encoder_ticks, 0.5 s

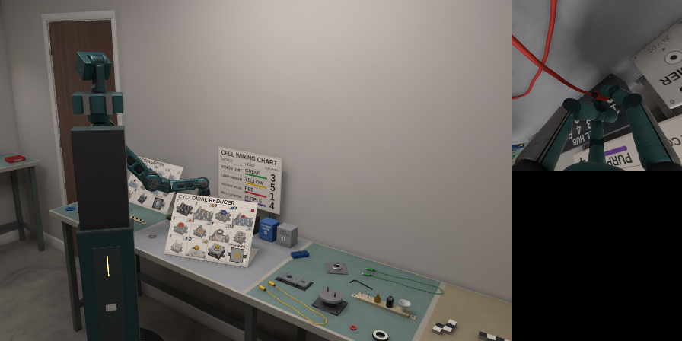R joints 81 32 57 -16 -85 -38, 160 -555 911, 26 -52 -81, 72 -46 52, 17, tips 0 22 125, 13 8 156, -11 6 153. Torso joints 812. Base. Camera -1899 -174 1805, 92 -26 -28, -27 -96 3
2975,2413,2695,1867,1077,1617,17,0,22,125,13,8,156,-11,6,153,812,0,0,2048

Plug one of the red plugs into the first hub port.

2967,2437,2653,1866,1092,1629,2,0,22,124,1,1,150,3,-1,145,812,0,0,2048
